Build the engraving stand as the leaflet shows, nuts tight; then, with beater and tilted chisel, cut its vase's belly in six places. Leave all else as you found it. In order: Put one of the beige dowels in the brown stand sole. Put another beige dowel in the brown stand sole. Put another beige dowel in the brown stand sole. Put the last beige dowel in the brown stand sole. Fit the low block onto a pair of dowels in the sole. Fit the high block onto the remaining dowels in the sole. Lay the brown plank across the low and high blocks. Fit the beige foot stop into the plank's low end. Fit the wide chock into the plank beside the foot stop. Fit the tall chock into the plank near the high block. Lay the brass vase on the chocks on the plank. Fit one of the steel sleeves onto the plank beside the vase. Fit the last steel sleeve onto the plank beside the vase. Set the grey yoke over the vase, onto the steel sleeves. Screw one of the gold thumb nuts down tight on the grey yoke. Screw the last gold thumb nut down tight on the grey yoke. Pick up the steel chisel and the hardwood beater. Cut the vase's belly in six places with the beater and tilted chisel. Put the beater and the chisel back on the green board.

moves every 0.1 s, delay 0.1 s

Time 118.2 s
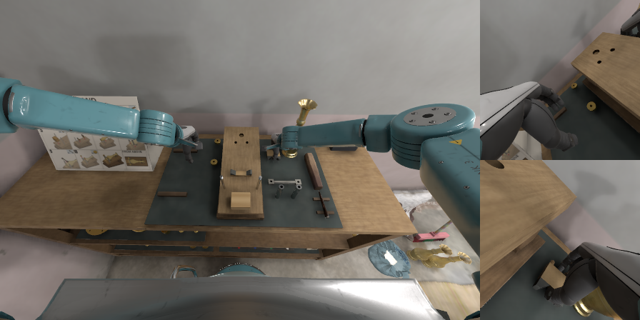C551 R536640369500600500504500600024t516519625i515573625m506543574e581552302 L456608345500600500496500400060t515491624i524416625m506416625e394528296 E500552

Ri500495500
Rt500505500i500494500
Rt500502499i501496499
R500502499t500507498i501491498m500500498
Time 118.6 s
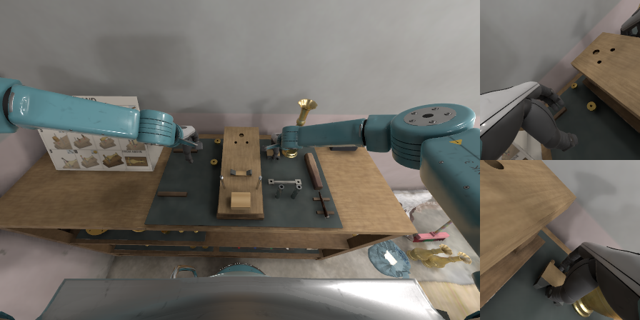C551 R536640369500600501504499600021t516522625i515571626m506543574e581552302 L456608345500600500496500400060t515491624i524416625m506416625e394528296 E500552

Rt501512497i502487496m500500497
Rt501513498i502486497m500500497
Rm500500497
Rm500500497
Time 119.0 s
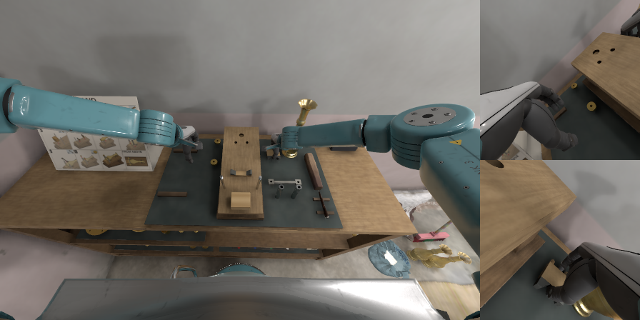C551 R536640369500600501504499600019t516523624i516570625m506543571e581552302 L456608345500600500496500400060t515491624i524416625m506416625e393528296 E500552

Rm500500497
Ri501486497m500500497
hold
Rm500500497
hold
